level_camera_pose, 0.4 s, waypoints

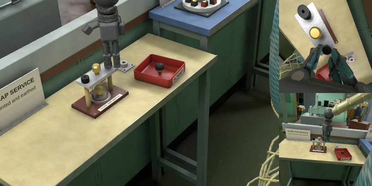R -134 784 1311, -1 100 0, -7 0 100, 30. Base. Camera 918, -3 58 82, 100 6 0
R467696578499600500493500600030 B500500500

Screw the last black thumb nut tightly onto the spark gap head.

R465696580499600500422499562030
